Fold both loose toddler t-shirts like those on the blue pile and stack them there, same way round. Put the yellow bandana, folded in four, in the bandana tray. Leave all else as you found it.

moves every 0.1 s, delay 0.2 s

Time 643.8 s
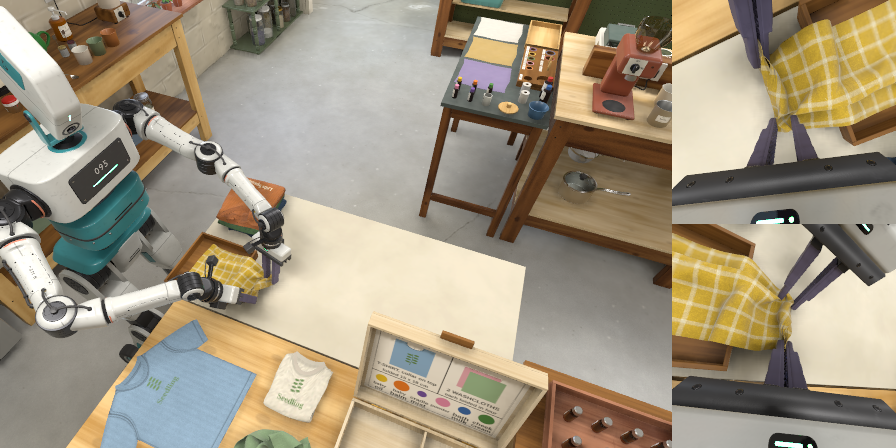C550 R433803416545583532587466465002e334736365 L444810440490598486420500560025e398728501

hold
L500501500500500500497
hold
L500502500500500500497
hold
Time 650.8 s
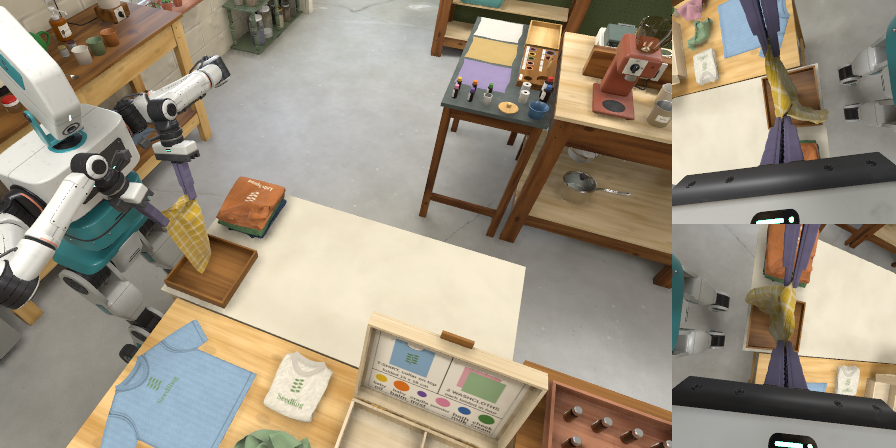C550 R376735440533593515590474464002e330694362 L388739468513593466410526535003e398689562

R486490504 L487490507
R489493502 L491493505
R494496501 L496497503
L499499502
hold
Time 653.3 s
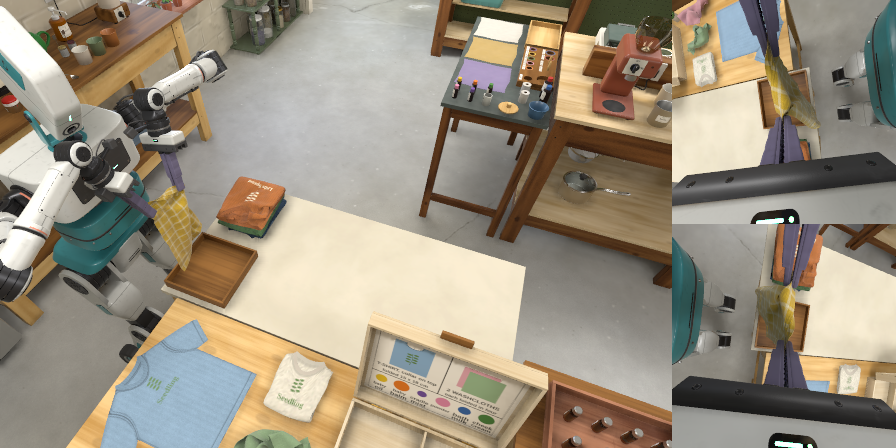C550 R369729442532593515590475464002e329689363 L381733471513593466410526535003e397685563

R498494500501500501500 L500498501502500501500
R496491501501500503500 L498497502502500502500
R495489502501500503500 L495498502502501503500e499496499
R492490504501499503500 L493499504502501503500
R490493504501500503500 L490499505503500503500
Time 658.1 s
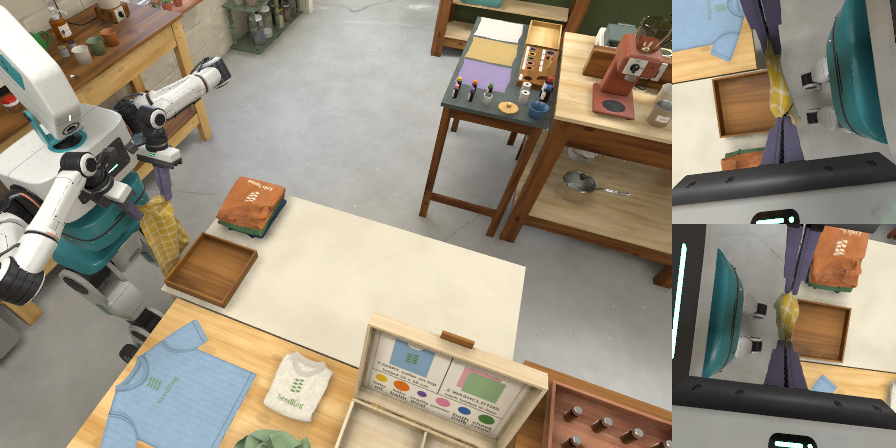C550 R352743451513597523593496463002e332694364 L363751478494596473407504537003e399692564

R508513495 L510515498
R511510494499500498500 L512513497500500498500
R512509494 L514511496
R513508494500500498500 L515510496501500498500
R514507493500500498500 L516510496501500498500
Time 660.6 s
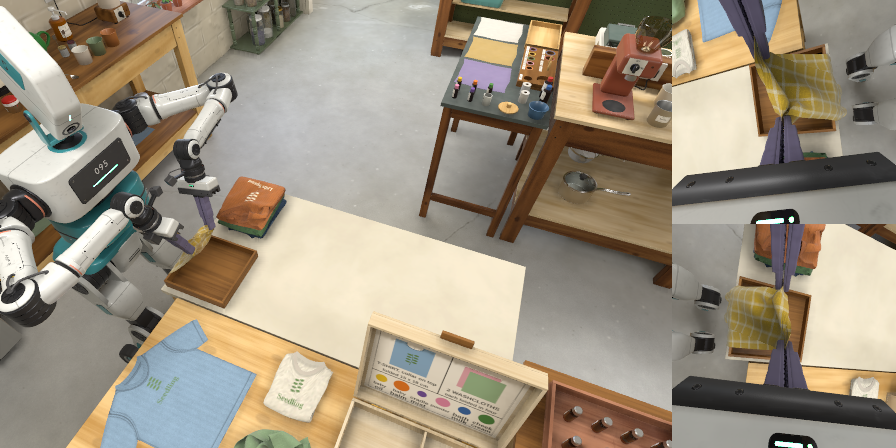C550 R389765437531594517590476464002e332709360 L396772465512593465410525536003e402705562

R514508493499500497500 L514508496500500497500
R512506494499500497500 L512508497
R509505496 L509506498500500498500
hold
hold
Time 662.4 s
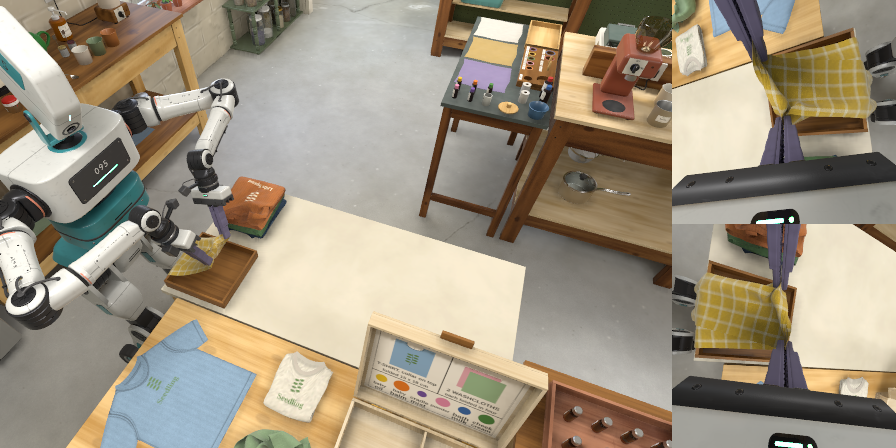C550 R402773431537592515589470465002e333714361 L409779460517591463412531535003e403709560

R511506495 L511506497
R510506494 L512506497500500500500
R510506494 L512506497
R511507495 L512507497
R511507495 L511507497
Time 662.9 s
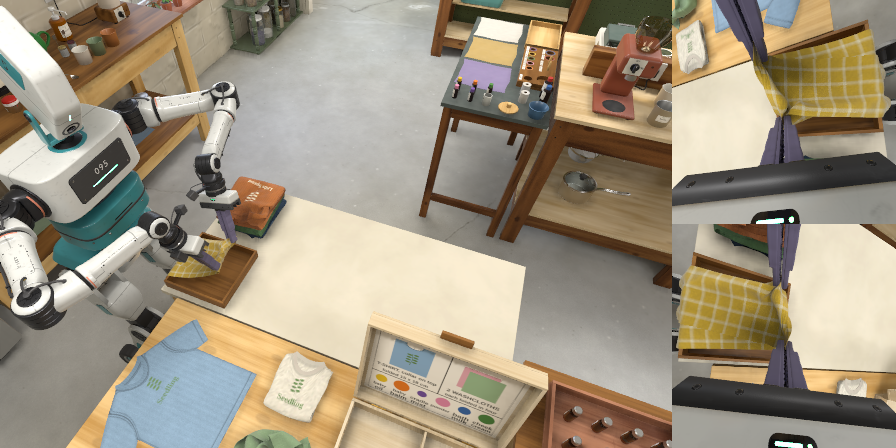C550 R408776429537592515589470465002e334716362 L414781458517591462412531535003e404711558

R510507494501500499500 L511507497
R510507495 L511507497
R510508494 L511507497
R510508495 L511507498
R510508495 L511507498
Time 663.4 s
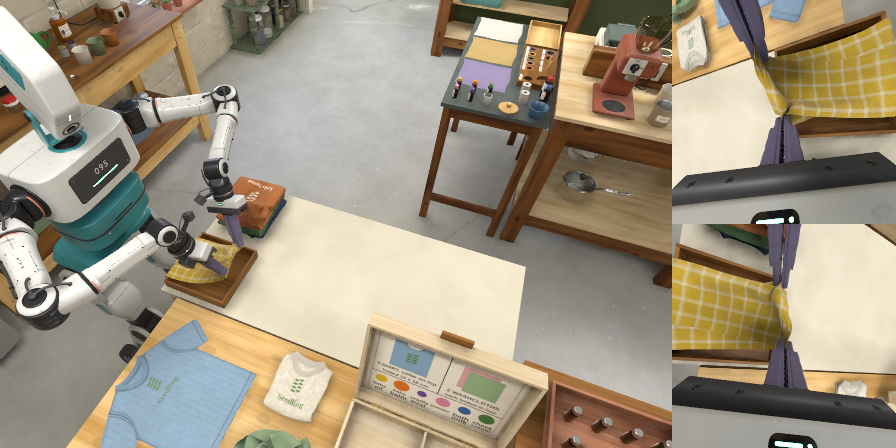C550 R413780427538591516589470465002e335718363 L419784456517591462412531535003e405713556

R510508495 L511508497
R509509495 L510509497
R509509495 L510509498
R509509495 L511508498
R509509495 L510508498
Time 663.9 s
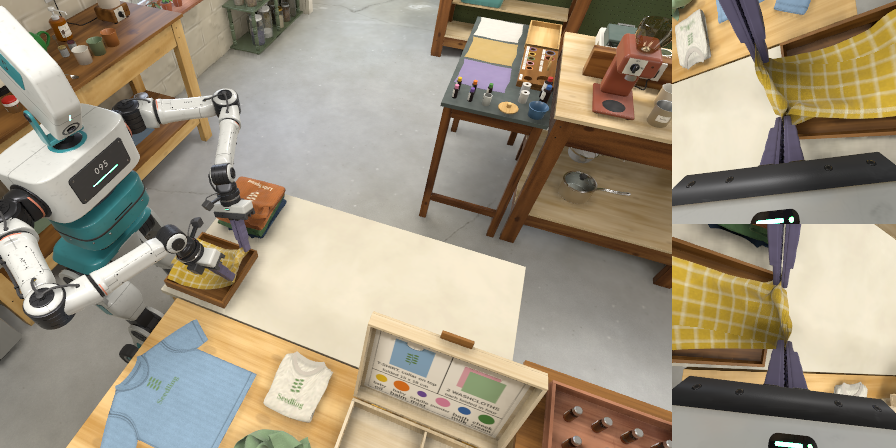C550 R418784425537591516589470465002e337720364 L424788454517591462412531535003e406715553

R510509495 L509509497
R509509495 L509510498
R508510495 L509510498
R508510495 L510509498
R509509496 L509509498
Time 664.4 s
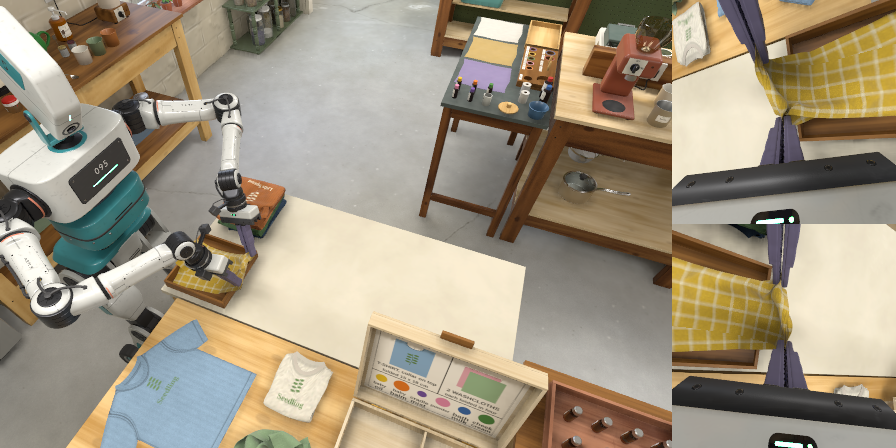C550 R423789423537591516589470465002e339723366 L429792452517591462412531535003e406717551

R507508497 L507509499
R505506497 L506507499
hold
R501502498
hold
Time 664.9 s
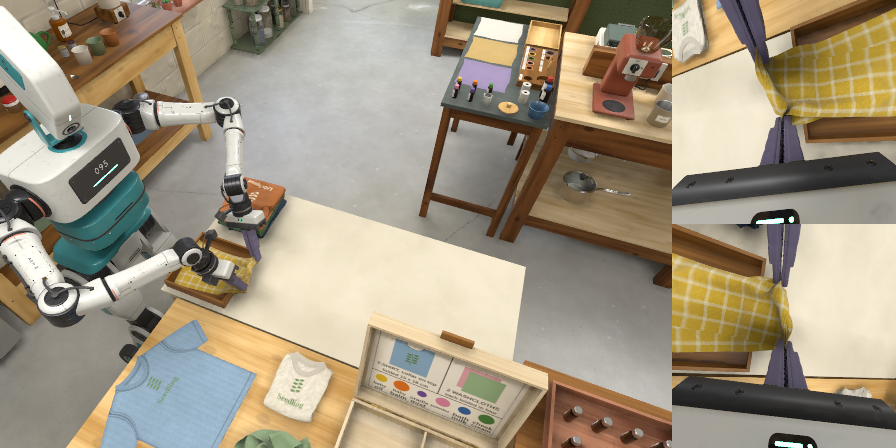C550 R427793422538591516589470465002e340725368 L433796451517591462412531535003e406720549

L501501501
hold
hold
R501501499500501501500 L503502500501500501500
R502503499501500502500 L505503499502500503500
R503506498502500503500 L507506499503500505500
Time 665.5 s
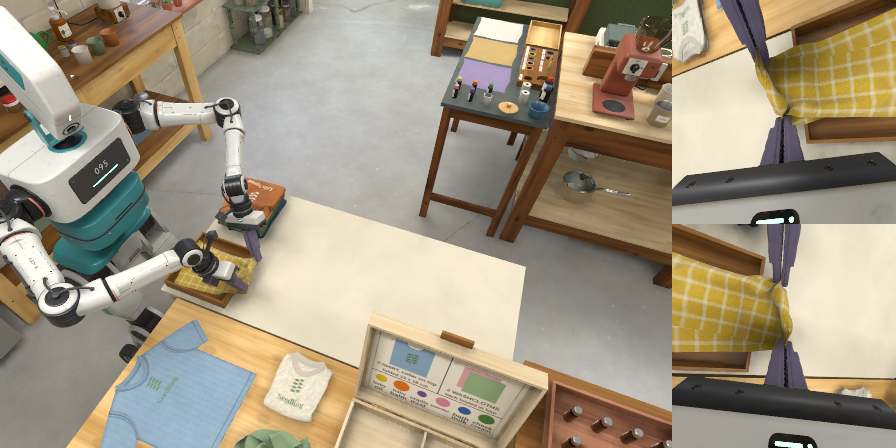C550 R427794421538591516589470465002e340725368 L433796451517591462412531535003e406720548

R503508498503500503500 L508508498504500506500
R503508499503500503500 L508508498504500506500
R503509499503500504500 L507509498504500506500
R503510499503500504500 L506510498504500506500
R503511499503499504500 L505510498504500506500
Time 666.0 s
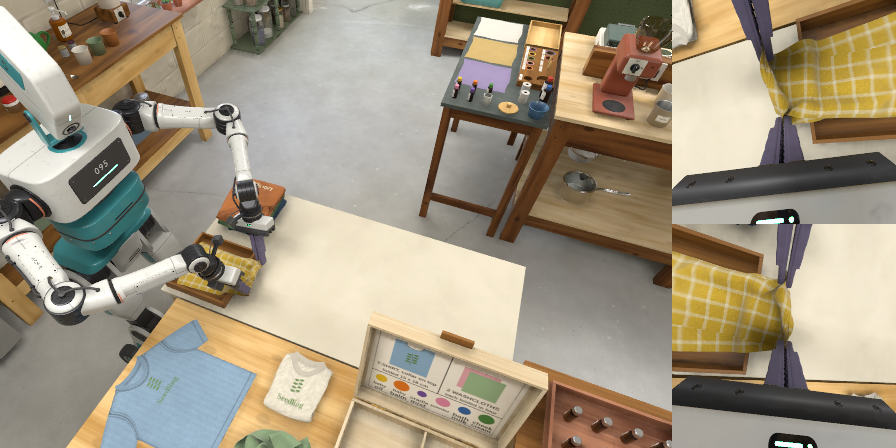C550 R428797421532593520590477464002e342727370 L436800450507594468409520537003e407721542

R503510499503499503500 L505510498504500506500
R502510500503500503500 L504511498504500506500
R502511500503500504500 L503512499503500505500
R502510499503500503500 L502512499503499504500
R501508500502500502500 L501510500502499504500
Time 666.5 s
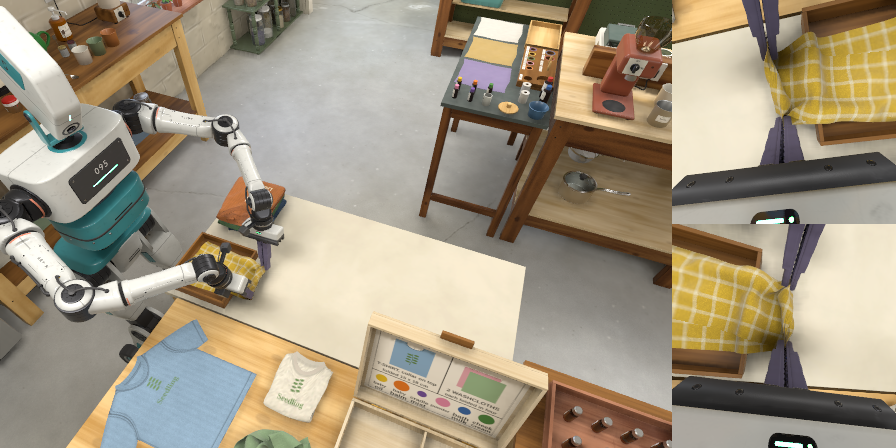C550 R430803420526593525592485464002e344730373 L439805449497597474408507538003e407725531

R500506500501500502500 L500506499501500503500
R500504500 L500504500501500501500
hold
hold
hold
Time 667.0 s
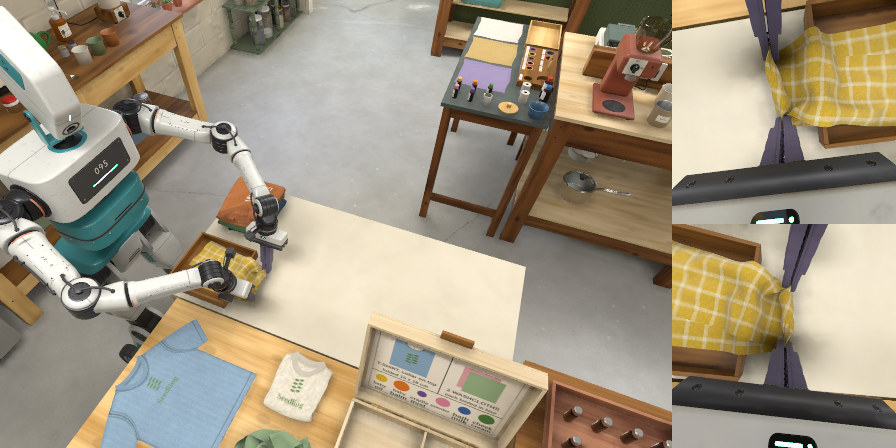C550 R430807420521594528593490463002e346733376 L439809448491597477407500537003e406728526

L506502498500500500540
L512502496500500500540
L515502494500500500540
L514501494500500500540
L508501496500500500528
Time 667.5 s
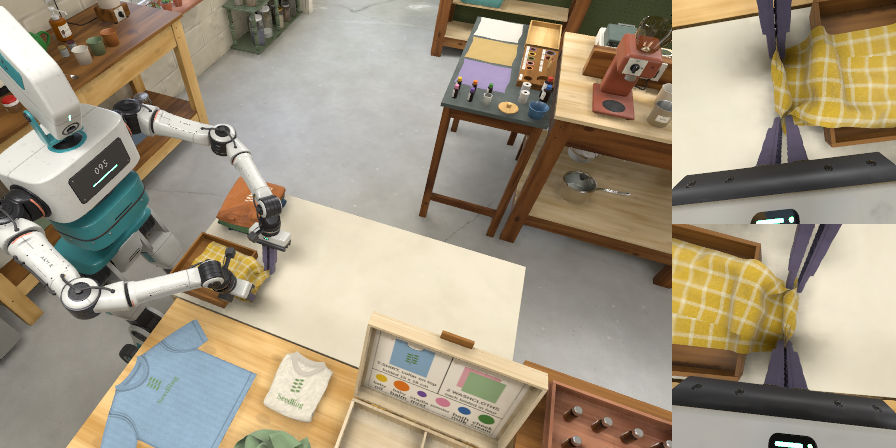C550 R430807420521594528592490463002e346733376 L443809447491597477407500537020e406728523

hold
L501501500500500499500
hold
hold
hold
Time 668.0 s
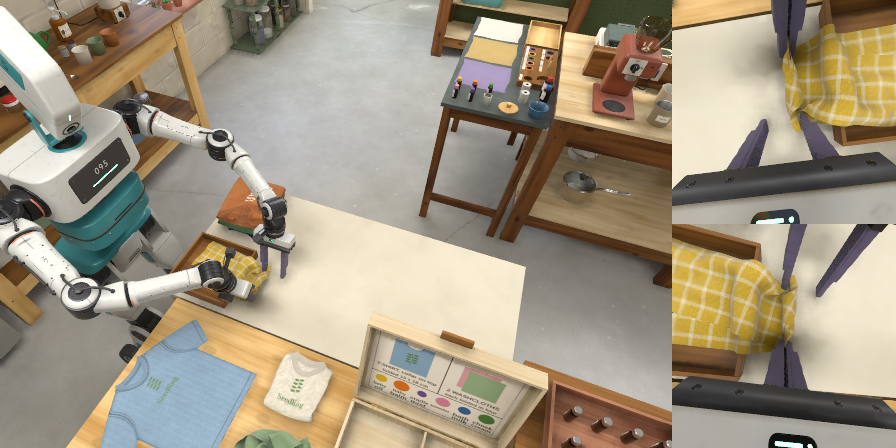C550 R430807420521594528592490463002e346733376 L446809446491597477407500537058e404729517

hold
L500495501
L501488501
L501480502
L500475502500501500500
L496475503500504499500
L491478505501507499500
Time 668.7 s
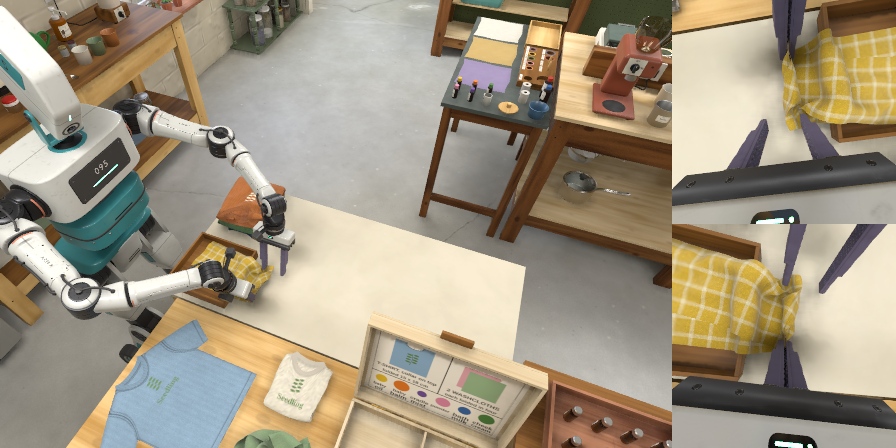C550 R430807420521594528592490463002e346733376 L446805447491597477407500537058e405726519

L484482507501509499500
L479486508501509499500
L476490509501508499500
L475492509500507499500
L475493509500507500500
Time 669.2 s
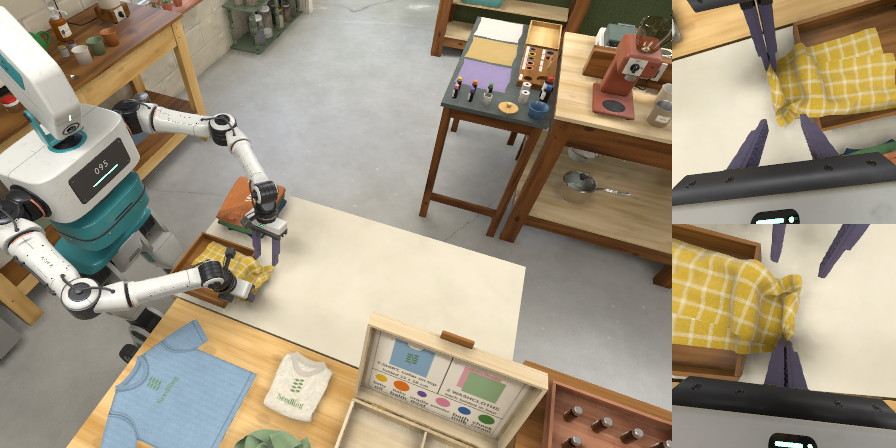C550 R430807420521594528593490463002e346733376 L441794449491597479412502547058e407720527

L475494509501507500500
L474495508501508499500
L474496509501509499500
L476498508501511499500
L477500507501515499500
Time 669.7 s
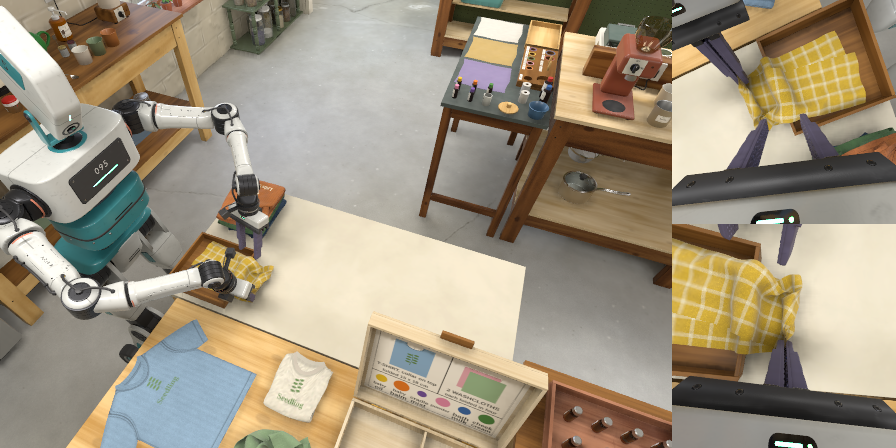C550 R430807420521594528593490463002e346733376 L426790454491598482420503560058e408717537

L477501506501517498500
L477502506501517498500
L476502505502517498500
L476502504502518497500
L478502502501518497500
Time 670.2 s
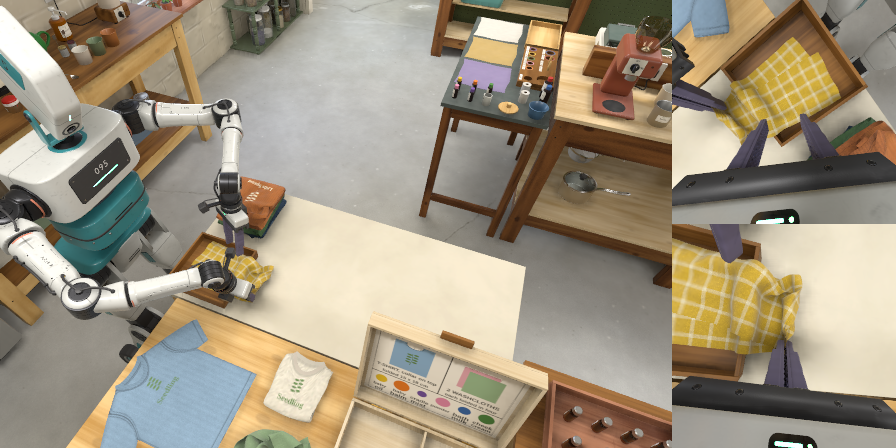C550 R430807420521594528592490463002e346733376 L413790458490599486440505580058e407716541

L479503502501517498500
L481503502501517498500
L483503501501517498500
L485504500502517497500
L487504500502518497500
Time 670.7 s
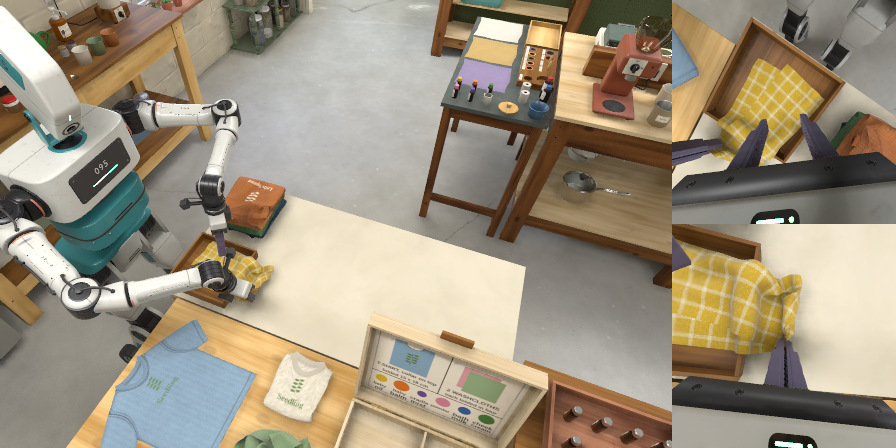C550 R430807420521594528592490463002e346733376 L401791459492599492469505595058e408716540

L488504499501518498500
L488505499501517498500
L489507499501517497500
L490508498501517497500
L492508497501517497500
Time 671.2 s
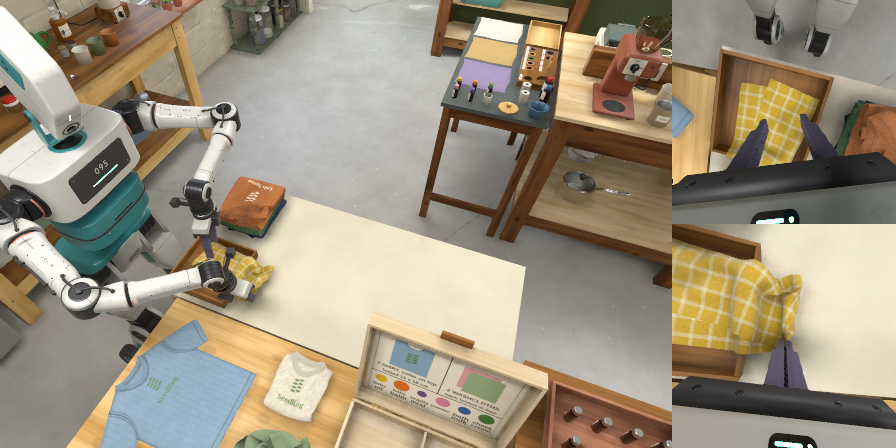C550 R430807420521594528592490463002e346733376 L393793459495600497503504600058e408716535

L494508497501517497500
L496506497501514498500
L498505497501509499500
L500503498500505499500
L500501500
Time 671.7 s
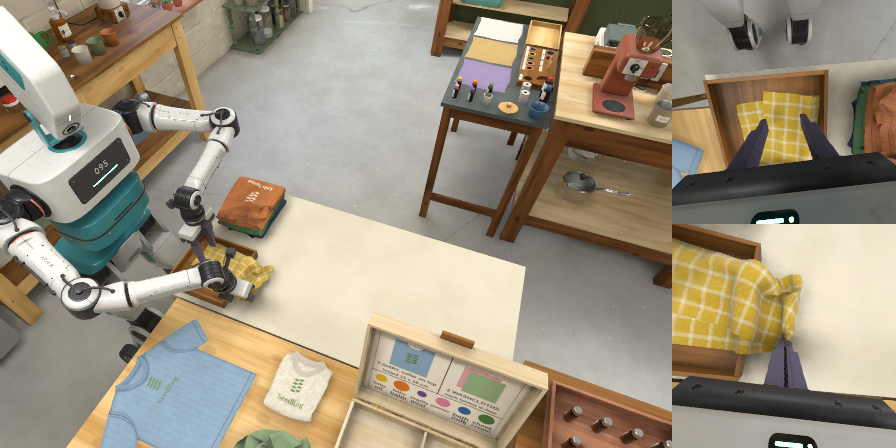C550 R430807420521594528592490463002e346733376 L389797458500600500533501594058e408717530

L500499501500500500500
L500499500
L500500499500499500540
L499502500500500500540
L499504501500500500540
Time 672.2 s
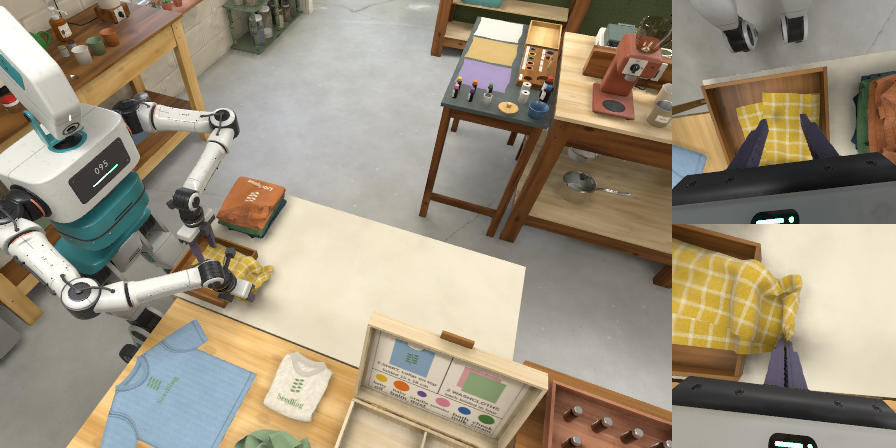C550 R430807420521594528592490463002e346733376 L389798457500600500538500593058e407717529

L498507501500500500540
L498509500500500500533
L498510500
L498510501501500500500
L497510501
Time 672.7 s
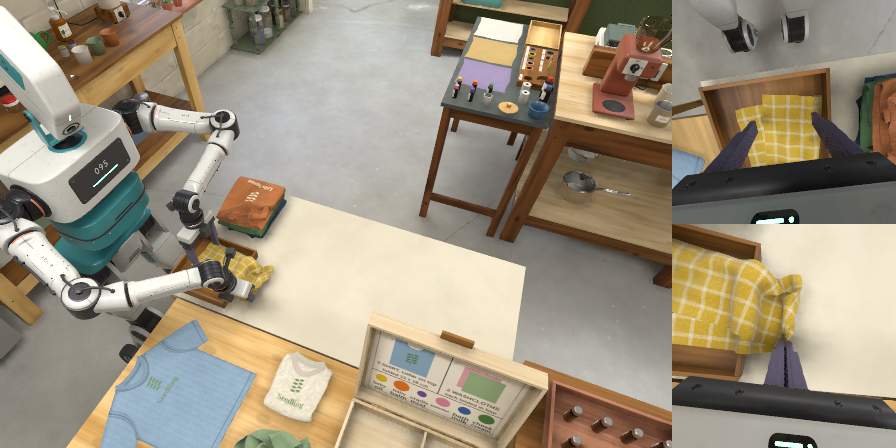C550 R430807420521594528592490463002e346733376 L388801457500600500537500593100e407719529

L498509500
L499510500
L500510500
L500508500
L500505500
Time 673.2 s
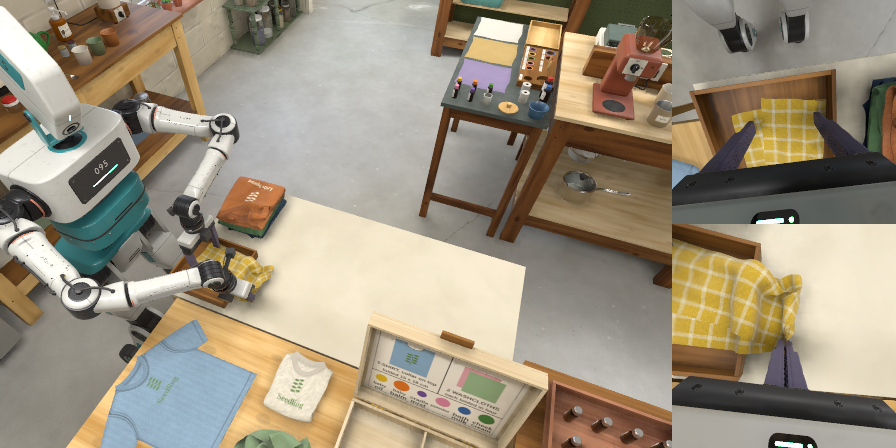C550 R430807420521594528592490463002e346733376 L388806458500600501537499593106e407722528

hold
hold
L501502500
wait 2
R500499499 L500502499500500500516
R499498499 L499502498
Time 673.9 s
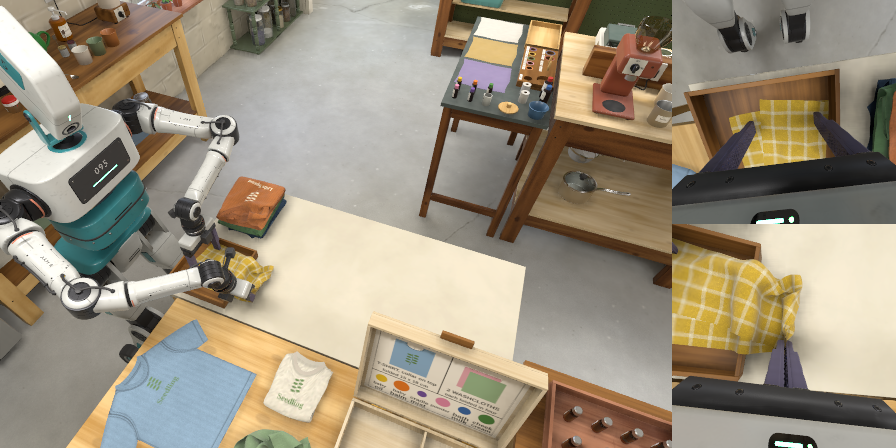C550 R430807420521594528592490463002e346733376 L387808458500600501537499593106e407723528

R497496499 L497502497
R496496499 L495502497
R495496499 L494502499
R495496499500500499500 L492502501
R496496500 L492502502
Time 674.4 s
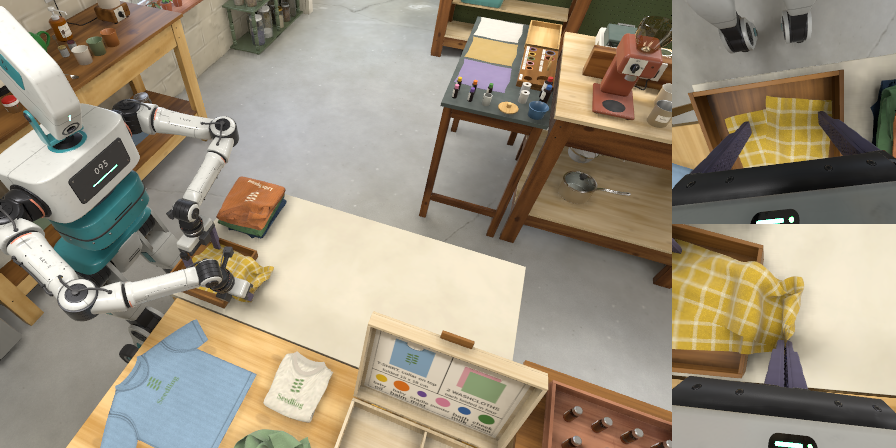C550 R429805420522594528592490463002e345732375 L387808456500600501537499593122e407723526

R496497500500500499500 L492502502
R496497500500500499500 L492502503
R497497501500500499500 L492502503
R498498500 L493502503
R498499500499500499500 L495502502
